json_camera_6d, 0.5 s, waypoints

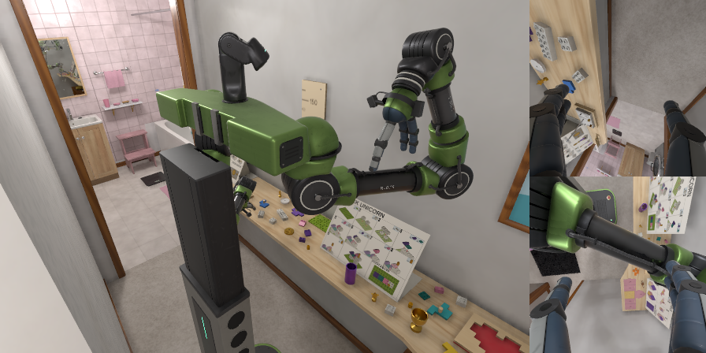R 299 -50 697, 5 88 47, 78 -33 54, 126, tips 0 -75 146, 12 74 147, -12 74 147. L -118 205 1550, 8 54 84, -75 59 -30, 126, tips 0 75 145, 12 -74 147, -12 -74 147. Base. Camera 1893, -5 -88 -47
{"right": {"position": [0.299, -0.050, 0.697], "rotation": [-0.628, -0.343, 0.698, 0.777, -0.330, 0.536], "gripper": 0.126, "thumb": [0.000, -0.075, 0.146], "index": [0.012, 0.074, 0.147], "middle": [-0.012, 0.074, 0.147]}, "left": {"position": [-0.118, 0.205, 1.550], "rotation": [0.654, 0.603, -0.457, -0.752, 0.585, -0.303], "gripper": 0.126, "thumb": [0.000, 0.075, 0.145], "index": [0.012, -0.074, 0.147], "middle": [-0.012, -0.074, 0.147]}, "base": [0.000, 0.000, 0.000]}

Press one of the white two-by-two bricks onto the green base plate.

{"right": {"position": [0.298, -0.051, 0.698], "rotation": [-0.628, -0.341, 0.699, 0.777, -0.330, 0.537], "gripper": 0.126, "thumb": [0.000, -0.075, 0.146], "index": [0.012, 0.074, 0.147], "middle": [-0.012, 0.074, 0.147]}, "left": {"position": [-0.118, 0.205, 1.552], "rotation": [0.654, 0.601, -0.459, -0.752, 0.585, -0.304], "gripper": 0.126, "thumb": [0.000, 0.075, 0.145], "index": [0.012, -0.074, 0.147], "middle": [-0.012, -0.074, 0.147]}, "base": [-0.010, -0.057, -0.025]}
